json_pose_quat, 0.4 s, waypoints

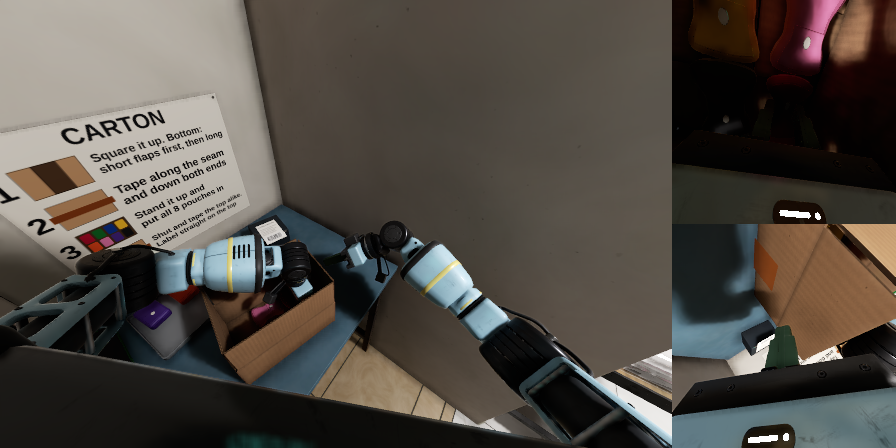R 500 94 144, -4 83 -55, -87 24 43, 0. L 453 195 31, 17 17 -97, 67 71 24, 27. Base. Head 9 41. Camera 95 12 649, 74 11 -66, 15 -99 0
{"right": {"position": [0.500, 0.094, 0.144], "rotation": [0.223, -0.453, 0.756, 0.417], "gripper": 0.000}, "left": {"position": [0.453, 0.195, 0.031], "rotation": [0.048, 0.367, 0.922, 0.111], "gripper": 0.027}, "base": [0.000, 0.000, 0.000], "head": [0.149, 0.721]}

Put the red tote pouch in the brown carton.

{"right": {"rotation": [0.223, -0.454, 0.755, 0.418]}, "left": {"rotation": [0.047, 0.370, 0.921, 0.111], "gripper": 0.068}, "head": [0.152, 0.723]}
